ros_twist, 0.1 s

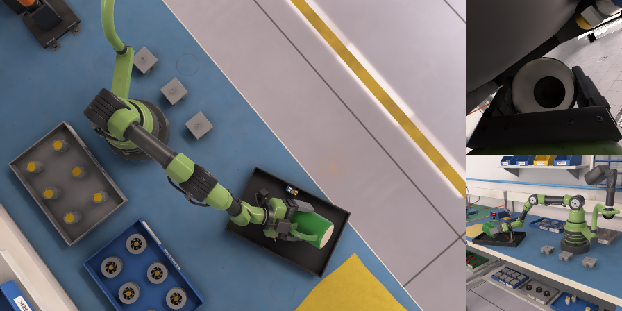R 491 -208 58, 95 -4 -31, 17 90 41, 78. Camera 302 -154 1052, -2 11 -99, 99 10 -1

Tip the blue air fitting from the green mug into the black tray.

twist: {linear: {x: -0.056, y: 0.064, z: 0.044}, angular: {x: 1.18, y: 0.23, z: -0.16}}
gripper: {position: 0.068}
